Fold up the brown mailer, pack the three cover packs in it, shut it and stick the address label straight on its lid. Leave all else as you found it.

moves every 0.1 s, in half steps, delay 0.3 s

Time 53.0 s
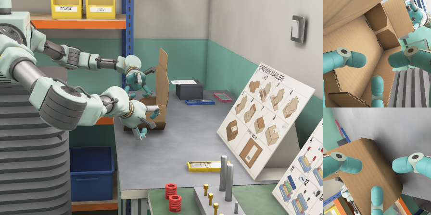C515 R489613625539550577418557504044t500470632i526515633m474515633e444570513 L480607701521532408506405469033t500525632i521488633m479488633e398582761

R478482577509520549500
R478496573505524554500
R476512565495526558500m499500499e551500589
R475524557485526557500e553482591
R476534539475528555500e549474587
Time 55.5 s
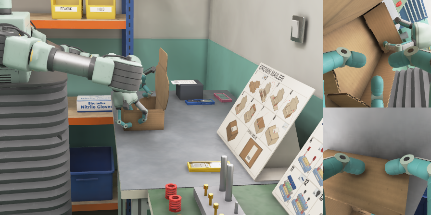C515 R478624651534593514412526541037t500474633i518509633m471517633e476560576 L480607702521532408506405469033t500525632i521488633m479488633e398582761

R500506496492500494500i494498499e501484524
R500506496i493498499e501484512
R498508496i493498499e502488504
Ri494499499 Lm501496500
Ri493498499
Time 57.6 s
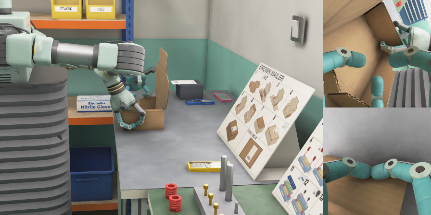C515 R478627650540591506415535538017t500481632i506498632m478513632e477552584 L480607702521532408506405469033t500525632i521488632m479488632e398582761

Rt500511493i478493480m519490486 Li503491502
Rt500509496i481495486m515492490
Rt500505498i485498491m510495494
Rt500501500i490501496m504498498
Rt500496502i495504500m499501500 Lm499496501
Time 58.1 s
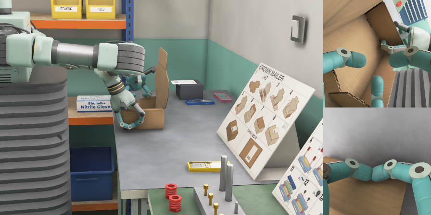C515 R478627650540591505415535538009t500486628i504497629m483509630e477552584 L480607702521532408506405469033t500525632i521488632m479488632e398582761

Rt500495502i496504500m499502500
Ri496504499 Li504491503
Rt500504498i489500493m508496496
Rt500512492i480495483m517490488
Rt500517489i475491475m522487482
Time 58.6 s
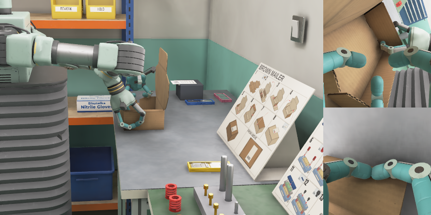C515 R478627650540591505415535538015t500482631i505498632m480512632e477552584 L480607702521532408506405469033t500525632i521488632m479488633e398582761

Rt500512491i477493478m519489484
Rt500509494i480495484m514492489 Li503492502
Rt500505497i485498490m509495494
Rt500501499i490501495m504498497
Rt500496502i495504500m499501501
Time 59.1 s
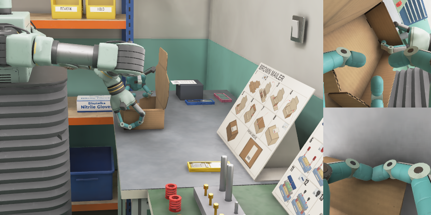C515 R478627650540591505415535538008t500487629i503497630m485508630e477552584 L480607702521532408506405469033t500525632i521488633m479488633e398582761

Rt500496502i496505500m498501500
hold
Rt500503498i490501494m506497496 Lm499497501
Rt500511493i481496484m515491489
Rt500517488i474492474m523487481 Li503492501
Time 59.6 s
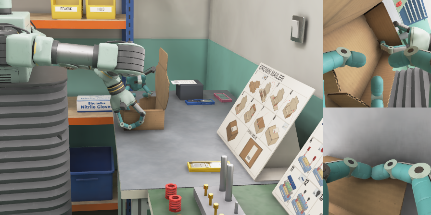C515 R478627650540591505415535538012t500483631i504498632m482511632e477552584 L480607702521532408506405469033t500525632i521488633m479488633e398582761

Rt500512492i477493479m518489486
Rt500507495i482496486m513493491
Rt500503498i486499492m508496495
Rt500499500i491502496m502499498
Rt500495502i496505500m498502501 Lm500496501
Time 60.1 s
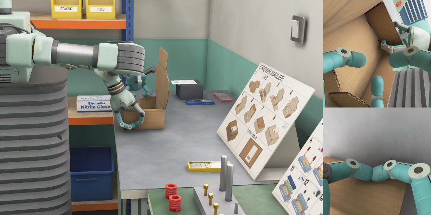C515 R478627650540591505415535538007t500487629i503497630m485508630e477552584 L480607702521532408506405469033t500525632i521488632m479488633e398582761

hold
hold
Rt500507496i485499490m510494493 Li503492502
Rt500515490i477494479m519489485
Rt500517488i474492474m521487481
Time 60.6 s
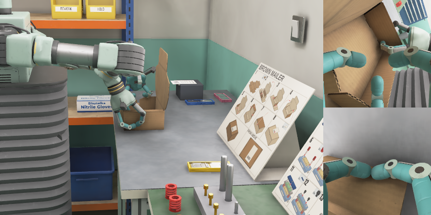C515 R479627650540591505415535538014t500482631i505498632m482511632e477552584 L480607702521532408506405469033t500525632i521488632m478488633e398582761

Rt500512492i478494479m517490486
Rt500507495i482496486m513493491
Rt500503497i487499491m508496495 Lm500496500
Rt500499500i492502497m502499499
Rt500495502i496505500m498502501
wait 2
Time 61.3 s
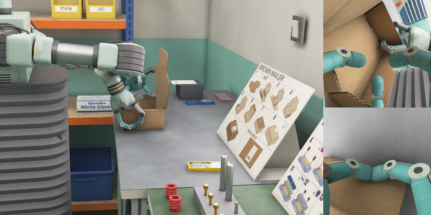C515 R478627650540591505415535538007t500487630i503497631m485508630e477552584 L480607702521532408506405469033t500525632i521488633m479488633e398582761

Rt500507496i485499490m510494494
Rt500515490i477494479m519488485
Rt500517488i474492474m521487482
Rt500512492i478494479m517490486
Rt500508495i482496486m513493491
